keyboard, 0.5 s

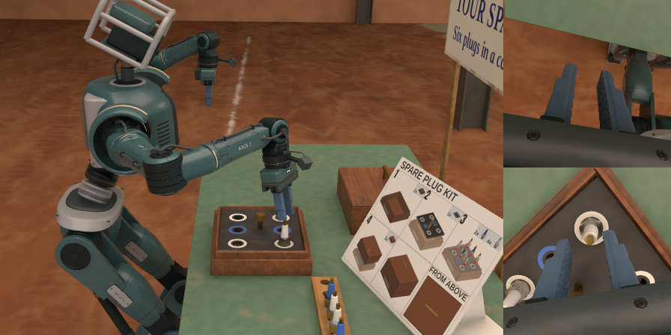R 92 704 1502, 17 98 -11, -46 -2 -89, 31. L -139 630 2237, 0 100 0, 2 1 -100, 22. Base. Camera 841, 0 36 93, 100 -1 0

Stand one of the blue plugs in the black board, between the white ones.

R> d37 r12 w30 q30
